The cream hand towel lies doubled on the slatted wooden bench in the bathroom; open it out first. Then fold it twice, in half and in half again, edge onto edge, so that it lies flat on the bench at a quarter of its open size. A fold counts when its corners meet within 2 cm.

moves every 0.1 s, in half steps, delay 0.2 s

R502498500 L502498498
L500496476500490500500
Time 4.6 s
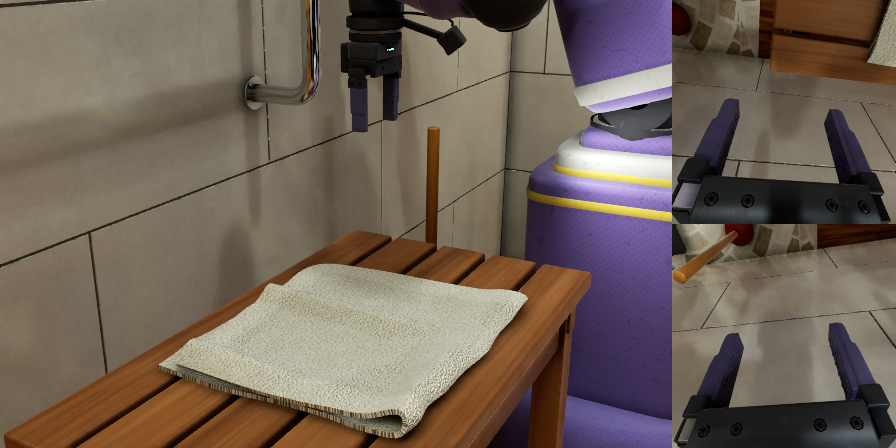C519 R518529556500600500448500414068e554492598 L512552496500600500448500414068e542508449

L493494438500476500500
L491494412500468500500e561516487
L493494404498464500500e555498484
L492494406498464502500e543484484
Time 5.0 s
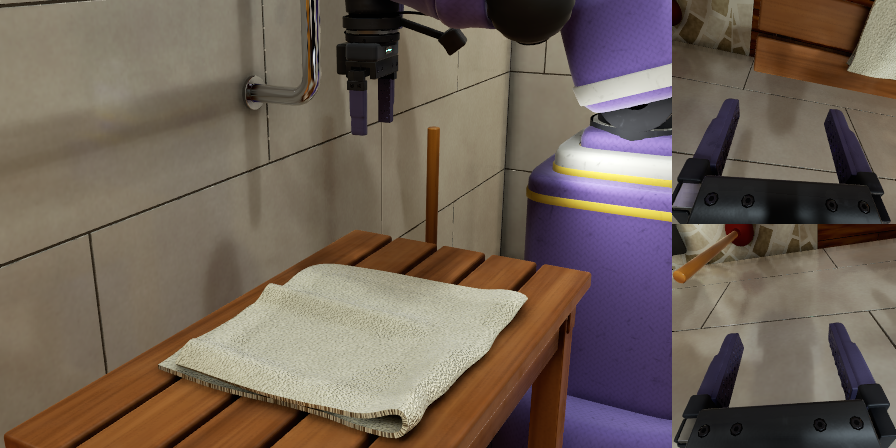C519 R518529556500600500448500414068e554492598 L510551488500600501459501409068e548511448

L490492407498464502500e532488489
L490492405498464500500e523496495
L490492405498464500500
R504500501 L490492405498464502500
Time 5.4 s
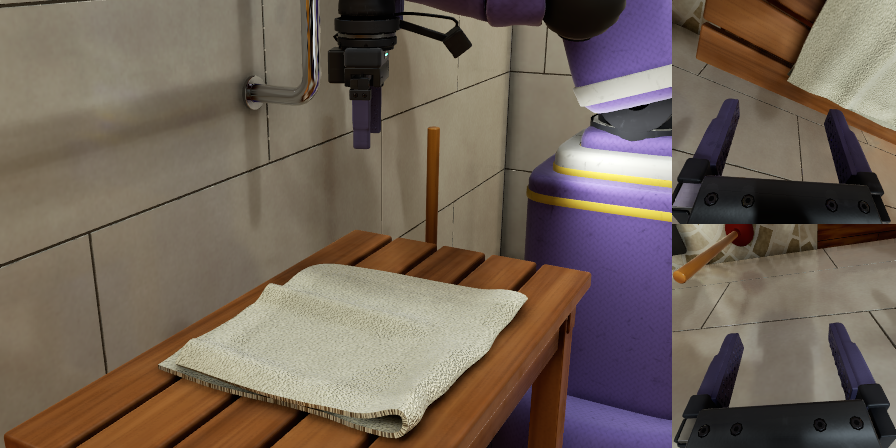C519 R518529556500600500448500414068e554492598 L508550467500600501485501401068e559510445

L490494405498464502500
L490494405498464500500
L490492407498464500500
L490492407498464502500
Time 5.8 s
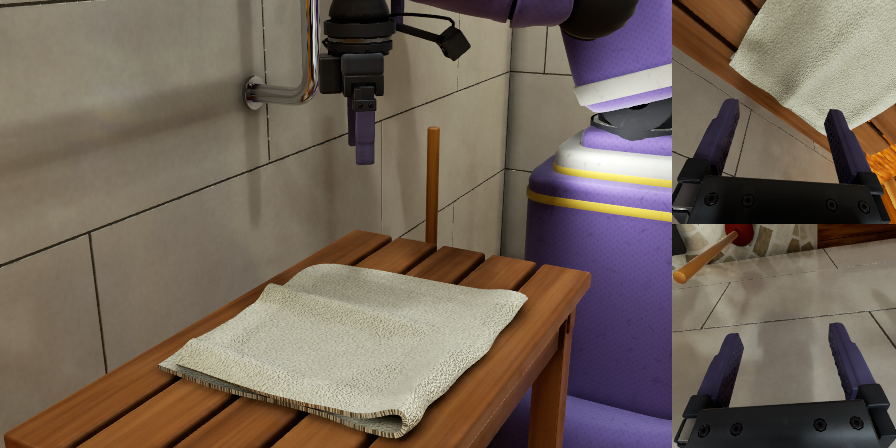C519 R518529556500600500448500414068e554492598 L506549446500600501511501401068e562510445

L490492407498464502500
L493494430498474502500
L499496469496488499500
L501496494
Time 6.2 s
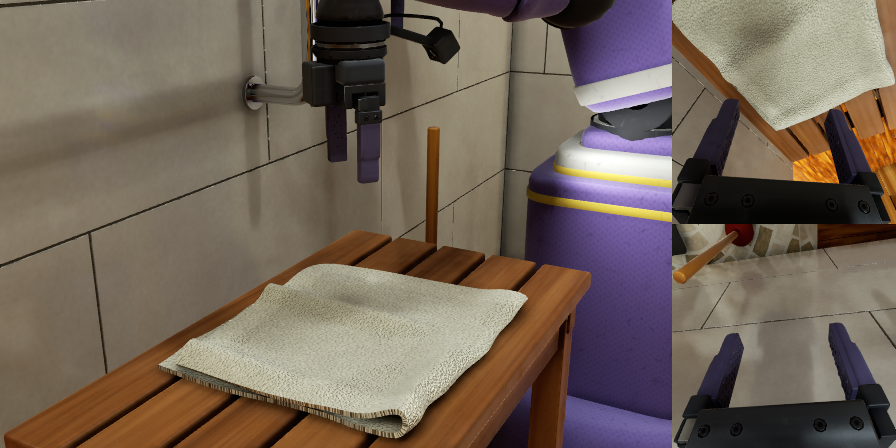C519 R518529556500600500448500414068e554492598 L503548427500600501537501407068e557507445

hold
L502498500500500502500
hold
R502500500
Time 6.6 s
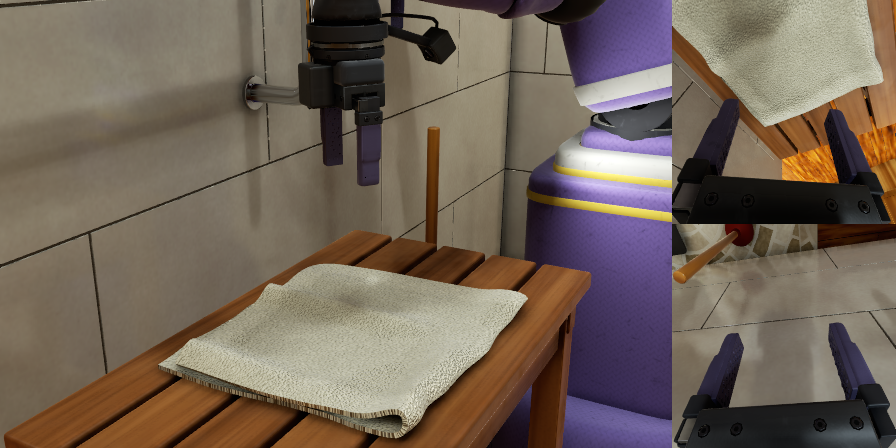C519 R518529556500600500448500414068e554492598 L503548425500600500539500408068e555506445

R502512500e496508499 L502510500e489518504
R502530500e493522503 L502526500e484544510
R502542502e491536505 L502540500498500498500e484558514
R502546500498500500500e491540507 L502546500e486560514
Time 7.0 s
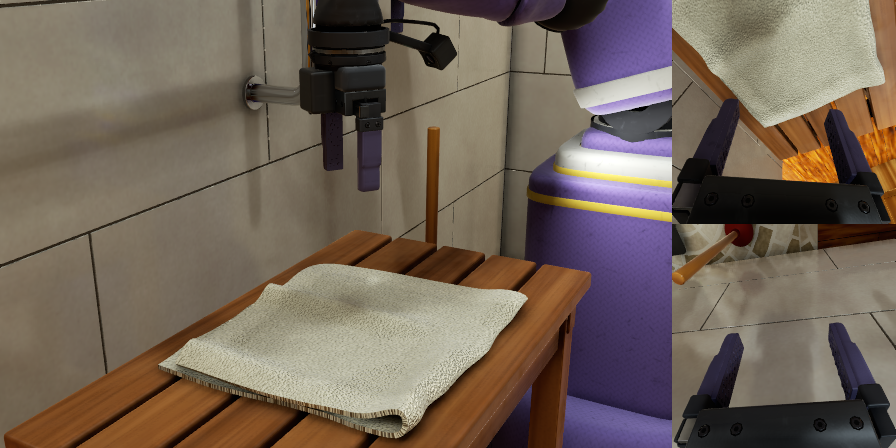C519 R518531556500600500448500414068e554493598 L503550424500600500539500408068e555508445

R504544501e489540504 L502544502e486560514
R504538501500500500500e489538504 L502538502e486556512
R504524501e488532502 L502526500502500502500e486550510
R502506500502500502500 Le489530508
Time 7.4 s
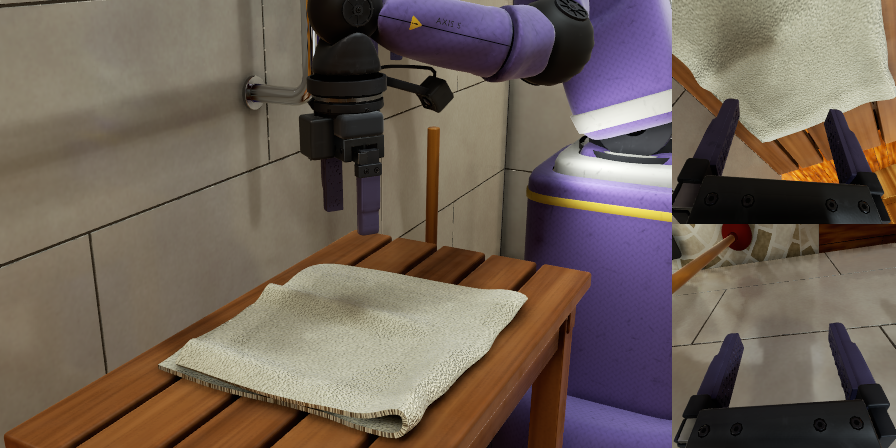C519 R518542556501600499448500414068e552501600 L503560425501600499539499408068e553521448

hold
hold
hold
hold
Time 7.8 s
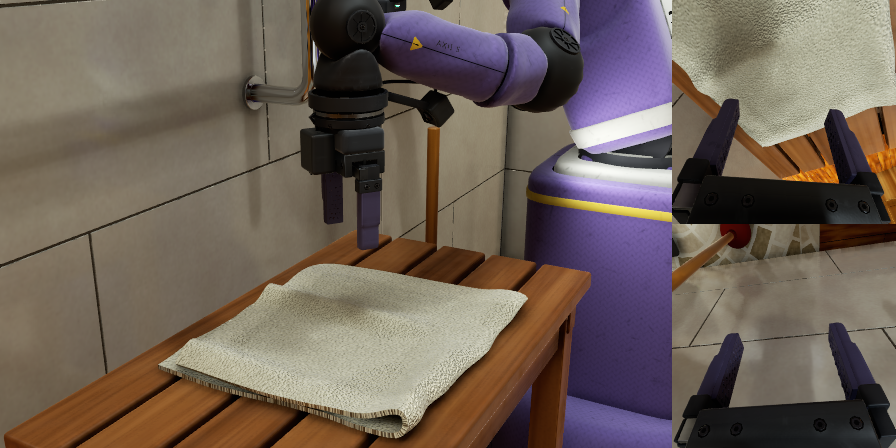C519 R518543556500600500448500414068e551505601 L503562424500600500539500408068e551528449

L505528507e508504499
L508558511e516512502
L509568509
L507566507
